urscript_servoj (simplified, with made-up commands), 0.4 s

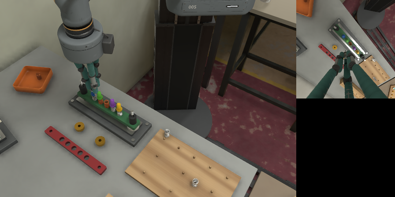R joints 45 -6 30 111 -16 49 -100, 426 -330 178, -6 -1 -100, -79 62 4, 11. Torso joints 840. Base. Camera 940 -192 737, -64 2 -77, 3 100 0
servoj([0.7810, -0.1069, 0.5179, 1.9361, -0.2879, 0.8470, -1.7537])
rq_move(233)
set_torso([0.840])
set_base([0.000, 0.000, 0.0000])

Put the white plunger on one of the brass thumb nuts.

servoj([0.7340, -0.0847, 0.8028, 1.5006, -0.4633, 1.1033, -1.7508])
rq_move(241)
set_base([0.000, 0.000, -0.0001])
